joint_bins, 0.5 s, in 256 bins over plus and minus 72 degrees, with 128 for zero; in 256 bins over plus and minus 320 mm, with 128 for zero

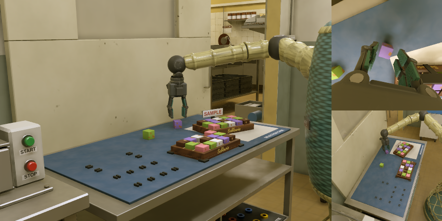R joints 142 79 30 99 -83 -81 84, 637 -649 78, 0 0 -100, -93 -36 0, 51. Torso joints 578. Camera 444 1023 427, 14 -97 -19, -99 -14 -2

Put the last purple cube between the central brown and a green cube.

125 127 126 128 128 132 132 117 128
